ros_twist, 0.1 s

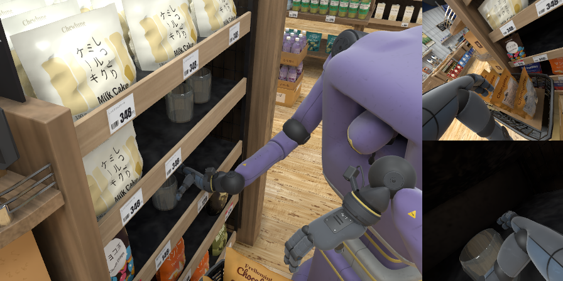R 640 -310 66, 96 4 -28, 5 -100 3, 83, tips 17 -31 90, 26 113 92, 7 113 92. L 467 189 255, 0 0 -100, -100 0 0, 83, tips 17 11 104, 26 -92 107, 7 -92 107. Camera 799 542 808, -27 -78 -56, -95 32 1

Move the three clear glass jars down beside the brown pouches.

right_twist: {linear: {x: -0.176, y: 0.067, z: 0.027}, angular: {x: 0.00, y: 0.00, z: 0.00}}
right_gripper: {position: 0.083}
right_thumb: {thumb_x: 0.000, thumb_y: 0.000, thumb_z: 0.000}
right_index: {index_x: 0.000, index_y: 0.000, index_z: 0.000}
right_middle: {middle_x: 0.000, middle_y: 0.000, middle_z: 0.000}
left_twist: {linear: {x: 0.000, y: 0.000, z: 0.000}, angular: {x: 0.00, y: 0.00, z: 0.00}}
left_gripper: {position: 0.083}
left_thumb: {thumb_x: 0.000, thumb_y: 0.000, thumb_z: 0.000}
left_index: {index_x: 0.000, index_y: 0.000, index_z: 0.000}
left_middle: {middle_x: 0.000, middle_y: 0.000, middle_z: 0.000}
